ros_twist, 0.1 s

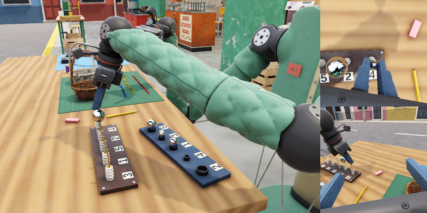R 674 -341 229, 89 43 -15, 45 -88 16, 110. L 868 -105 95, 32 -13 -94, -39 -92 0, 14. Camera 1005 622 373, -39 -84 -37, -91 42 -1

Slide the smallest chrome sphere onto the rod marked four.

right_twist: {linear: {x: 0.000, y: 0.000, z: 0.000}, angular: {x: 0.00, y: 0.00, z: 0.00}}
right_gripper: {position: 0.110}
left_twist: {linear: {x: 0.000, y: 0.000, z: -0.017}, angular: {x: 0.00, y: 0.00, z: 0.00}}
left_gripper: {position: 0.000}
